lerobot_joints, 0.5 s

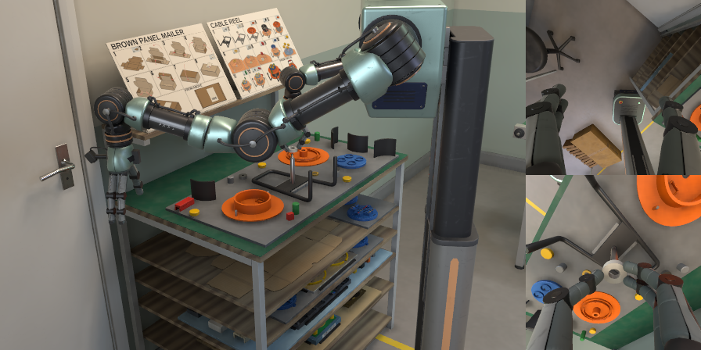R joints -22 61 116 50 -83 8, 343 -441 162, 2 -8 -100, 97 26 0, 26, tips 0 -22 145, 12 21 146, -12 21 146. L joints 53 0 54 0 -107 90, 657 236 269, 0 0 -100, 0 -100 0, 126, tips 0 75 145, 12 -74 147, -12 -74 147. Torso joints 903. Base. Camera 148 1383 853, 15 -91 -40, -99 -15 -4
{"right_j1.pos": -21.7, "right_j2.pos": 61.0, "right_j3.pos": 115.9, "right_j4.pos": 50.3, "right_j5.pos": -82.9, "right_j6.pos": 8.3, "right_grip.pos": 21, "right_thumb_x.pos": 0.0, "right_thumb_y.pos": -22.0, "right_thumb_z.pos": 145.2, "right_index_x.pos": 11.5, "right_index_y.pos": 21.3, "right_index_z.pos": 146.0, "right_middle_x.pos": -11.5, "right_middle_y.pos": 21.5, "right_middle_z.pos": 146.3, "left_j1.pos": 52.8, "left_j2.pos": -0.1, "left_j3.pos": 54.1, "left_j4.pos": -0.1, "left_j5.pos": -106.8, "left_j6.pos": 90.1, "left_grip.pos": 100, "left_thumb_x.pos": 0.0, "left_thumb_y.pos": 75.1, "left_thumb_z.pos": 145.4, "left_index_x.pos": 11.5, "left_index_y.pos": -74.1, "left_index_z.pos": 146.5, "left_middle_x.pos": -11.5, "left_middle_y.pos": -74.1, "left_middle_z.pos": 146.5, "t1.pos": 903.1, "forward.pos": 0.0, "left.pos": 0.0, "turn_left.pos": 0.0}

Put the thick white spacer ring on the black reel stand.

{"right_j1.pos": -20.4, "right_j2.pos": 54.6, "right_j3.pos": 113.2, "right_j4.pos": 45.0, "right_j5.pos": -84.3, "right_j6.pos": 4.3, "right_grip.pos": 9, "right_thumb_x.pos": 0.0, "right_thumb_y.pos": -11.0, "right_thumb_z.pos": 141.9, "right_index_x.pos": 11.5, "right_index_y.pos": 13.7, "right_index_z.pos": 143.9, "right_middle_x.pos": -11.5, "right_middle_y.pos": 12.1, "right_middle_z.pos": 143.4, "left_j1.pos": 52.7, "left_j2.pos": -0.1, "left_j3.pos": 54.1, "left_j4.pos": -0.1, "left_j5.pos": -106.8, "left_j6.pos": 90.1, "left_grip.pos": 100, "left_thumb_x.pos": 0.0, "left_thumb_y.pos": 75.2, "left_thumb_z.pos": 145.4, "left_index_x.pos": 11.5, "left_index_y.pos": -74.1, "left_index_z.pos": 146.5, "left_middle_x.pos": -11.5, "left_middle_y.pos": -74.1, "left_middle_z.pos": 146.5, "t1.pos": 903.1, "forward.pos": -0.1, "left.pos": -0.3, "turn_left.pos": 0.0}
